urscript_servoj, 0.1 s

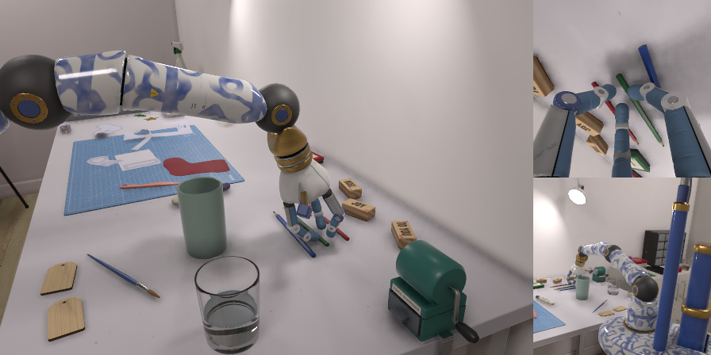R joints 43 70 16 37 -11 55 -132, 650 -432 23, 31 -13 -94, -9 98 -17, 18, tips 0 -17 147, 14 8 146, -15 8 146. Torso joints 431. Camera 99 -801 406, 68 62 -39, 66 -75 -4
servoj([0.7458, 1.2241, 0.2729, 0.6408, -0.1911, 0.9583, -2.3003])
rq_move(224)
set_thumb([0.000, -0.017, 0.147])
set_index([0.014, 0.008, 0.146])
set_middle([-0.015, 0.008, 0.146])
set_torso([0.431])

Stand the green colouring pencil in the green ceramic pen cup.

servoj([0.7514, 1.2209, 0.2801, 0.6588, -0.1914, 0.9167, -2.3158])
rq_move(223)
set_index([0.014, 0.009, 0.147])
set_middle([-0.014, 0.009, 0.147])
